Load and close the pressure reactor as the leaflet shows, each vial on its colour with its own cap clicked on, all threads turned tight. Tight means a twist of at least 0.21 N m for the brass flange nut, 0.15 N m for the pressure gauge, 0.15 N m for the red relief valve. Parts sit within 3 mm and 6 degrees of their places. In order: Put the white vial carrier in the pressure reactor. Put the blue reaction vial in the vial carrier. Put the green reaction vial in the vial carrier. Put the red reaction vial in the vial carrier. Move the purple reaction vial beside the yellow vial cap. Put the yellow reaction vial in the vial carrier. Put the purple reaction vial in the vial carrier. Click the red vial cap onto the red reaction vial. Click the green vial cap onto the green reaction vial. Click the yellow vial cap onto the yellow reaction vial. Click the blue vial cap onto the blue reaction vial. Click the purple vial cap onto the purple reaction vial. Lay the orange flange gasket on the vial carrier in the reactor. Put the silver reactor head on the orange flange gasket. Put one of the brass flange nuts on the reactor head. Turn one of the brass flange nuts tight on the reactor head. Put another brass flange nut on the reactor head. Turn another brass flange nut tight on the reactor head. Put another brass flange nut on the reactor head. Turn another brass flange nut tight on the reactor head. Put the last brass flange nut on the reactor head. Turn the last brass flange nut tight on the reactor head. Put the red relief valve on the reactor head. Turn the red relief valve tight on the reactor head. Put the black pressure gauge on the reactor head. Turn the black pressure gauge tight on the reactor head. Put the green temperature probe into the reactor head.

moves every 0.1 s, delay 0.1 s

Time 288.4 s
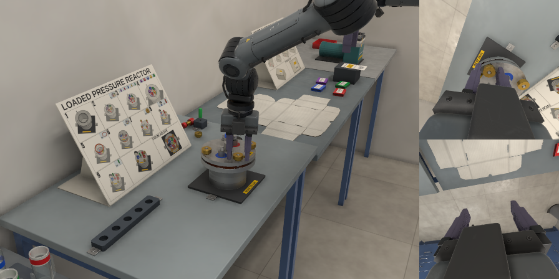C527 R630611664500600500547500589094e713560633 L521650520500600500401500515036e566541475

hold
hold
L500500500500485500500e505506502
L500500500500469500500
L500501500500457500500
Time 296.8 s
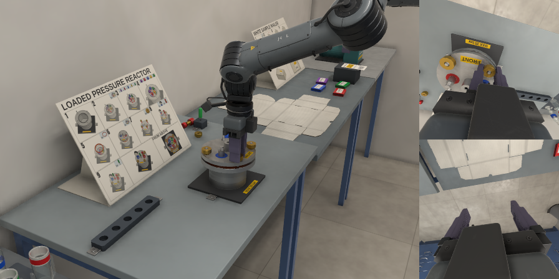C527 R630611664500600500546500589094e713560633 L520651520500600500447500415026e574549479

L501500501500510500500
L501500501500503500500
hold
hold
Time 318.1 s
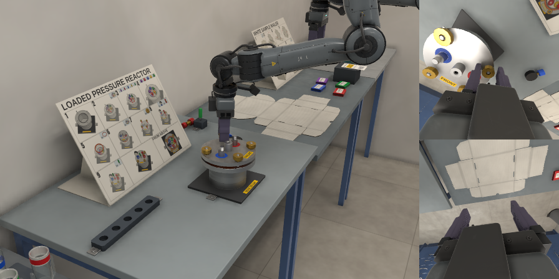C527 R601611672500600500546500589094e683560641 L512650552500600500485500599036e597573531

L499499501500444501500
L500500500500445501500
L500501499500445500500
L499500500500444500500
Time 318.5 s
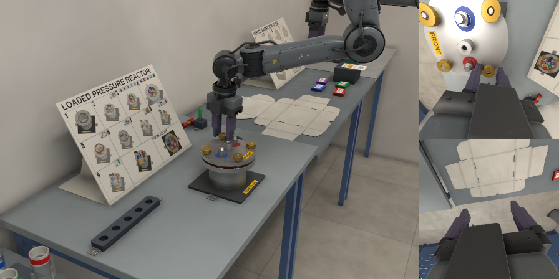C527 R601611672500600500546500589094e683560641 L512650552500600500415500552036e598573536

L499500501500447501464
L499500500499461500500
L501500499499477500500
L500500499500490500500
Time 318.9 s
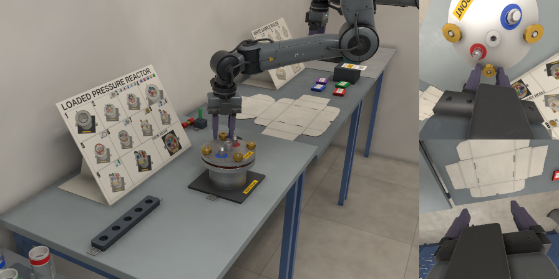C527 R601611672500600500546500589094e683560641 L512650552500600500401500486036e597574542

hold
L499500500500500500500
hold
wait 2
L499500500500515500500
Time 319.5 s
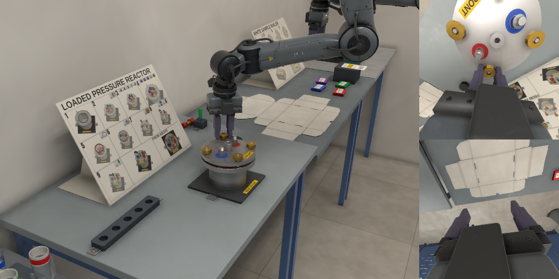C527 R601611672500600500546500589094e683560641 L512650552500600500402500481026e597574542

L499500500500531500500
L499500500500543500500
L499500500499552500500
L499500500499556500500
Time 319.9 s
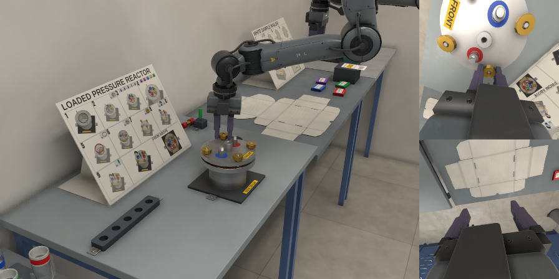C527 R601611672500600500546500589094e683560640 L512650552500600500402500521026e598574540

L499500500500557500500
L499500500499558500500
L499500500499558500500
L498500500499557499500e492500486
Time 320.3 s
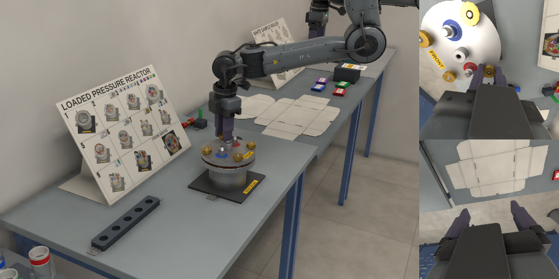C527 R601611672500600500546500589094e683560640 L512650552500600500443500582026e598573534

L498500501499557500500
L498500501500557500500
L498500501500557500500
L498500501500558500500e483501480
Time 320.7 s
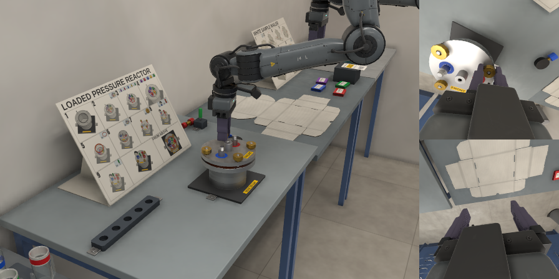C527 R601611672500600500546500589094e683560640 L512650551500600500526500597026e595573530

L498500501500558500500
L498500501500557500500
L498500502500557500500
L498500502500557500500
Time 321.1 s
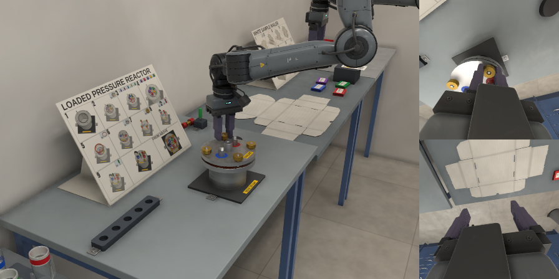C527 R601611672500600500546500589094e683560640 L512650551500600500594500533026e588574522

L499500502500557500500
L499500502500557500500
L499500502500558500500e468487467
L499500502500557500500
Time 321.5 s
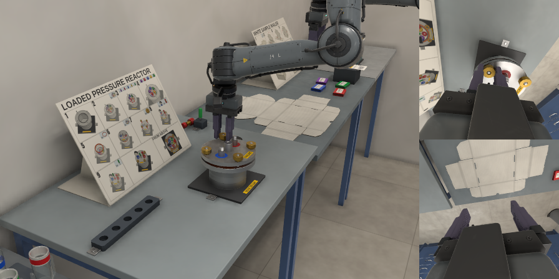C527 R601611672500600500546500589094e683560640 L512650551500600500591500459026e575570508

L500500502500557500500
L500500502500557500500e471484479
L500500502500557500500
L500500502500557500500
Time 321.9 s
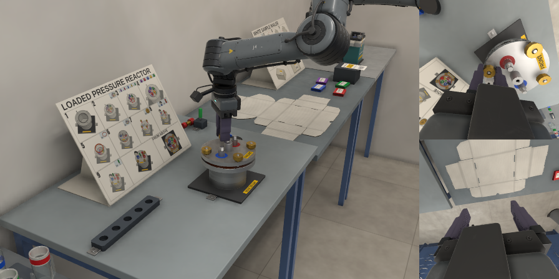C527 R601612672500600500547500589094e683560640 L511650551500600500516500401026e562563497

L500500501500556500500e475485489
L500500501500556500500
L500500501499556500500
L500501501499556500500e480487496
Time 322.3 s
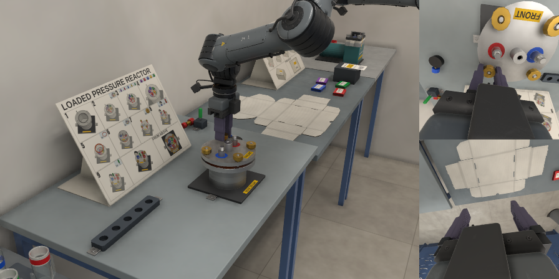C527 R601611672500600500547500589094e683560640 L511650552500600500444500417026e550556491

L500501501500556500500
L500501500500557500500
L500501500499554500510e485490499
L500501500499539500500
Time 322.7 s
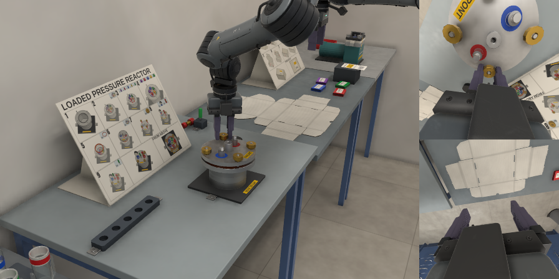C527 R601611672500600500546500589094e683560640 L512650552500600500400500501026e541550489

L500500500500523500500
L500500500500511500500
hold
hold
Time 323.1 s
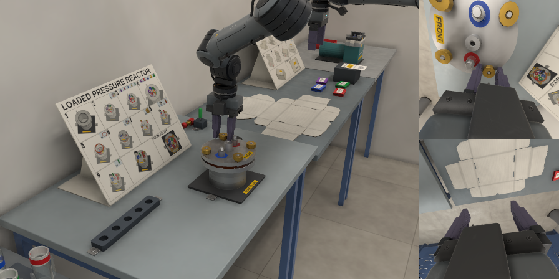C527 R601611672500600500546500589094e683560640 L512650552499600500409500541036e538548489

hold
hold
L500500500500485500500
L500500500500469500500
L500501500500456500500e514511502
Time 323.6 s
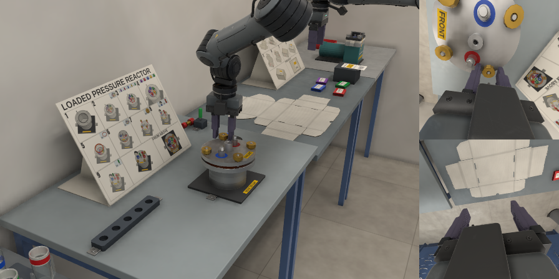C527 R601611672500600500546500589094e683560640 L512650552499600500403500526036e538548489

L500501500500448500500
L500500500500444500500
L499500500500443501500e521514505
L500500500500443501500
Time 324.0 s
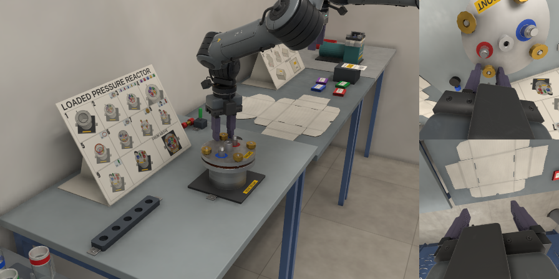C527 R601611672500600500546500589094e683560640 L512650552500600499409500458036e545553490

L501500500500443500500
L499500500500444500500e524516511
L500500500500444501500
L501501500500443501500
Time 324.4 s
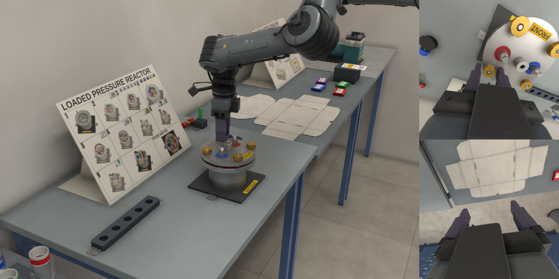C527 R601611672500600500546500589094e683560640 L511650552500600500485500401036e555560493

L499500500500443500500e529517519
L499500500500443500500
L501500501500444500500e532516526
L500500500500444501500
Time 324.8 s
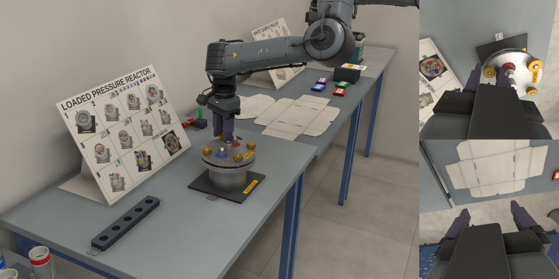C527 R601611672500600500546500589094e683560640 L511650552500600500558500419036e568567501

L500500500500443501500
L500500500500443500500
L500500501500443500500
L500500501499444500500
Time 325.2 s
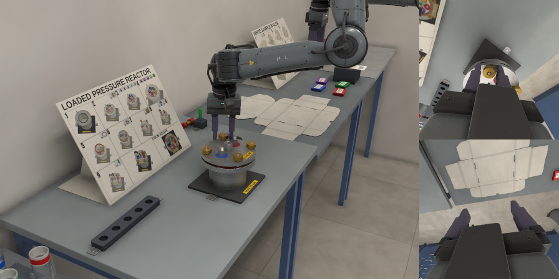C527 R601611672500600500546500589094e683560640 L512650552500600500600500504036e582572515

L500500500499444501500
L500500500500444501500
L500499499500444501500
L499499500500444501500
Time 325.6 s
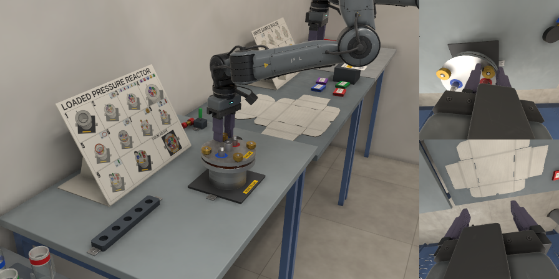C527 R601611672500600500546500589094e683560640 L512650551500600500561500580036e591573525

L499500500500444501500
L500500500500444500500
L500500500500444500500
L499500501500444501500
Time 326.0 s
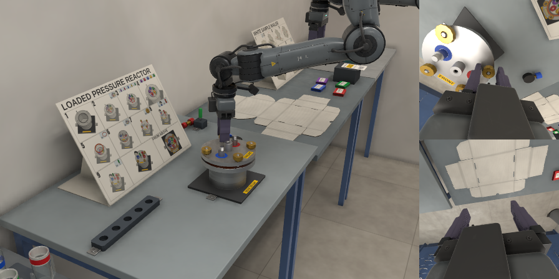C527 R601611672500600500546500589094e683560640 L512650552500600500489500599036e597573532

L499500500500444501500
L500500500500444500500
L500500500500443500500
L500500500499443500500
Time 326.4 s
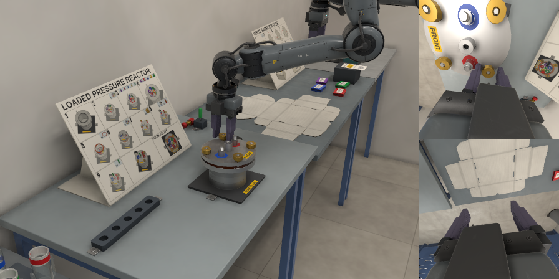C527 R601611672500600500546500589094e683560640 L512650552500600500411500546036e598573537

L499500500499446500464
L499500500500461501500
L500500500500477500500
L500500499500490500500
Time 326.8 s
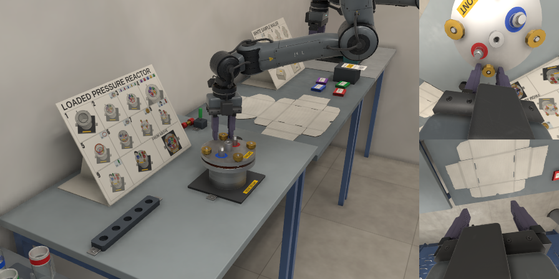C527 R601611672500600500546500589094e683560640 L512650552500600500403500478036e597573543

hold
hold
hold
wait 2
L500500499499514500500
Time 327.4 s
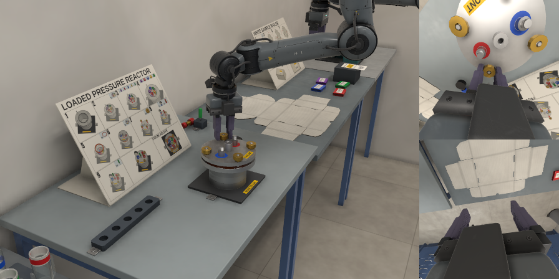C527 R601611672500600500546500589094e683560640 L512650552500600500404500473027e596573544

L500500499499531500500
L500500499500544500500
L499500499500553500500
L499500499499557500500
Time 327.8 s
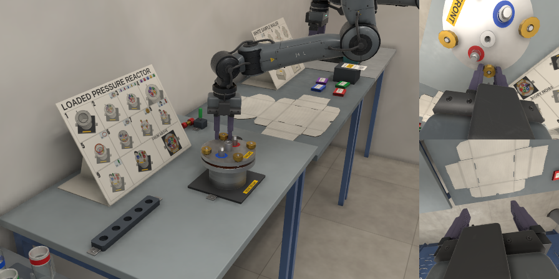C527 R601611672500600500546500589094e683560640 L512650552500600500401500513027e597573540

L499500499499558500500
L498500499500558500500
L498500499500558500500
L498500500499558500500
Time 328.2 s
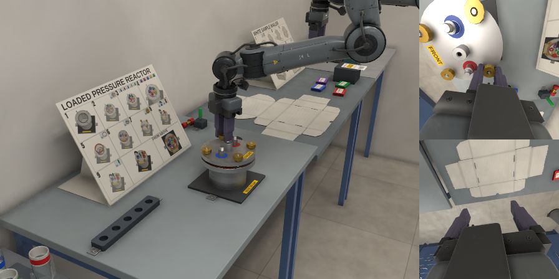C527 R601611672500600500546500589094e683560640 L512650552500600500446500584027e598573535

L497500500499558500500e490502482
L497500500500558500500
L497500501500557500500
L497500501500558501500
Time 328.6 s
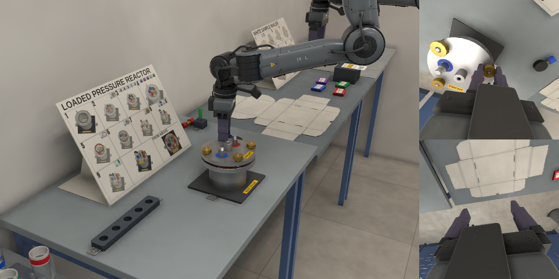C527 R601612672500600500547500589094e683560640 L512650551501600500531500595027e595574529

L497500502500558501500
L497500502500558501500
L498500503500558500500
L498500503500558500500e470494468
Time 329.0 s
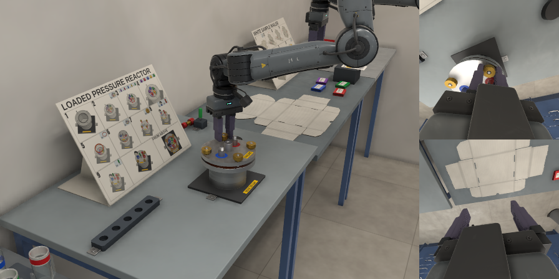C527 R601611672500600500546500589094e683560640 L512650551500600500593500537027e588574522

L498500503500558500500
L499500503500558500500
L499500502501558500500e467487467
L499500502501558500500
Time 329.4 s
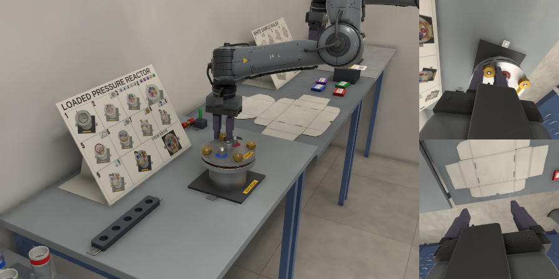C527 R601611672500600500546500589094e683560640 L512650551500600499588500453026e575570508

L500500502500558500500e468484475
L500500502500558500500
L500500502500558500500e471484484
L500500502500557499500
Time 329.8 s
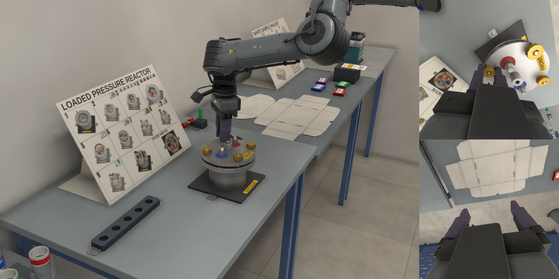C527 R601612672500600500547500589094e683560640 L511650551499600499530500405026e561563496

L501500501500557499500
L501500501500557500500e477485492
L501500501500557500500
L501500500499557500500
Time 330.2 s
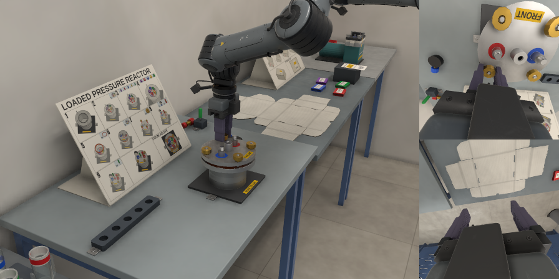C527 R601611672500600500546500589094e683560640 L511650552500600500436500423026e549556491

L501500500499557500500e481488497
L500500500500556500500
L500500500500554500510
L500500500499540500500
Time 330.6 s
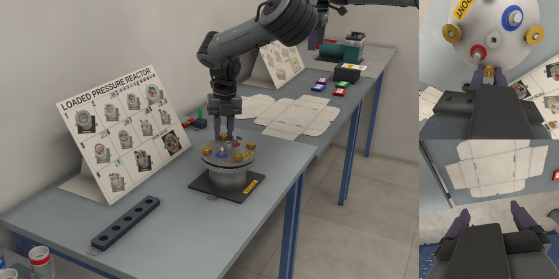C527 R601611672500600500547500589094e683560641 L512650552500600500400500500026e541550489

L500500500499523500500
L500500500500511500500
hold
hold
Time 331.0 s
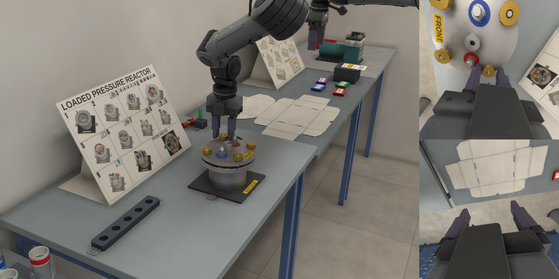C527 R601611672500600500546500589094e683560641 L512650552499600500409500541036e537547489

hold
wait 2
L500500500500485500500e507505501
L500500500500469500500
L500501500500457500500
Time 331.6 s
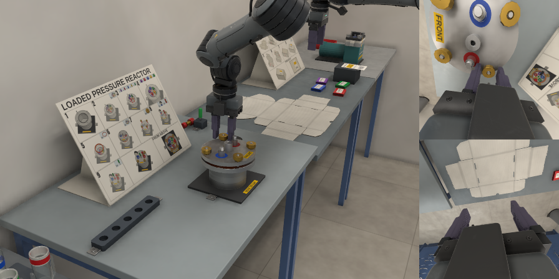C527 R601611672500600500546500589094e683560640 L512650552499600500408500538036e538548489

L499500500500449500500
L499500500500445500500e519513503
L500500500500444500500
L501500500500444501500
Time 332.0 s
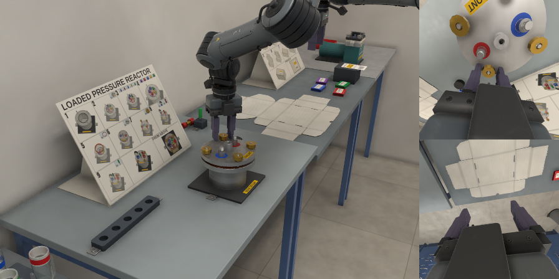C527 R601611672500600500547500589094e683560640 L511650552500600500408500460036e544553490

L499500500500444501500e523514506
L500500500500444500500
L501500500500444500500e525516512
L499500500500444501500
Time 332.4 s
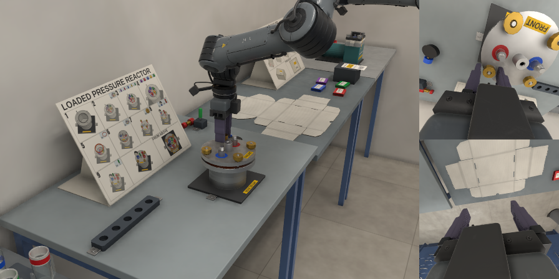C527 R601611672500600500546500589094e683560640 L512650552500600500472500404036e554559493

L500501500500444501500e528517517
L500500500500444500500
L500500500500444500500e530516525
L500500500500444501500
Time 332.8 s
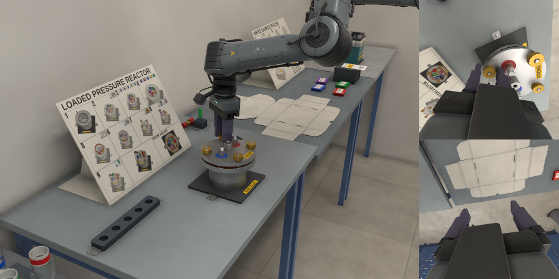C527 R601611672500600500547500589094e683560641 L511651552500600500545500411036e566566500

L501501501500444500500
L500500500500444500500e530512533
L499500500499444500500
L501500500499444500500
